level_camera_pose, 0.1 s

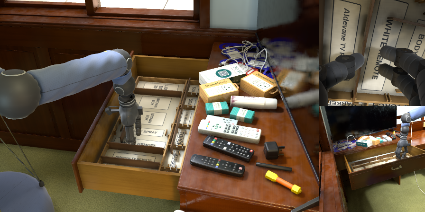R -169 1061 1209, 1 99 12, 7 -12 99, 22, tips 0 -23 177, 15 21 178, -15 21 178. Base. Camera 1823, -4 61 79, 100 7 0
R458765552501599512507488599022t500500500i500500500m500500500 B500500500

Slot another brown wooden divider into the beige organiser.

R457765557499599512491488599023i500501500
